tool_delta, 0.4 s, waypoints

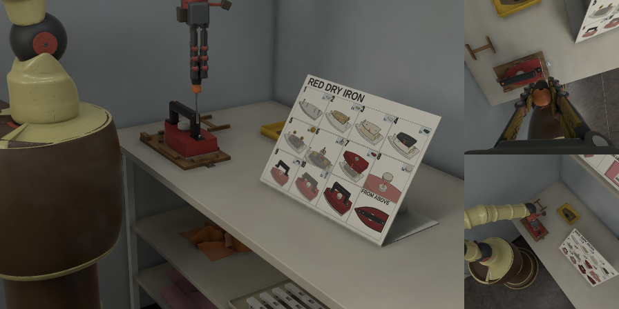R -89 436 1705, 1 100 0, 30 -1 -95, 31. Base. Camera 701, 0 37 93, 100 -1 0

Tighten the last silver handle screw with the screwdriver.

R504495507500500500491 B500500500
